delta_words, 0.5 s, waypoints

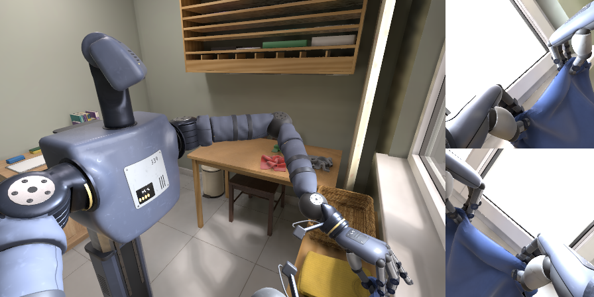R 251 488 189, 51 85 -14, 82 -53 -22, 5, tips 14 30 124, 21 50 126, 2 49 126, -13 48 122, -27 49 110. L 330 487 331, 31 85 -42, -51 53 68, 2, tips 19 -32 124, 21 -50 125, 2 -48 126, -12 -47 122, -27 -88 110. Base. Camera 788, -1 39 92, 100 3 0

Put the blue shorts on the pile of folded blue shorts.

R right 22 down 20 near 13 tipaway 0 close 5t505532487i498479491m503489494r500499499l500500500 L right 22 down 21 near 12 tipaway 0 close 2t499472488i498519491m503509495r500500500l500499500 B500500500
